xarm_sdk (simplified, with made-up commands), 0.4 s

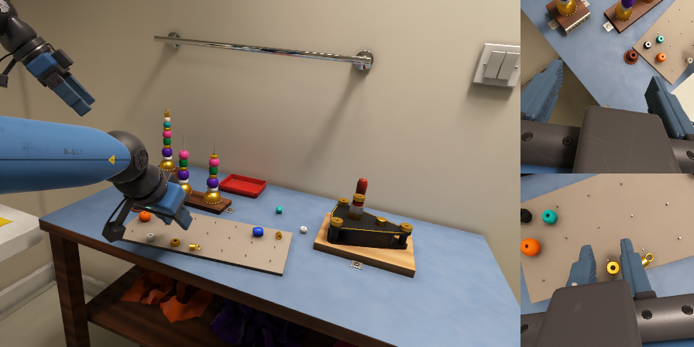R 404 -187 63, 64 4 -77, 6 -100 0, 30. L 464 120 239, 45 -45 -77, -70 -71 0, 94. Camera -67 -547 399, 86 35 -36, 41 -91 10
right.set_servo_cartesian([404.4, -187.0, 63.4, 179.8, -40.0, 3.4])
right.set_gripper_position(271)
left.set_servo_cartesian([463.8, 120.0, 239.1, 179.8, -39.8, -44.5])
left.set_gripper_position(850)

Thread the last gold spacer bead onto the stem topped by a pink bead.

right.set_servo_cartesian([398.0, -188.7, 59.2, 179.8, -39.9, 3.4])
left.set_servo_cartesian([464.1, 120.1, 239.1, 179.7, -39.8, -44.5])
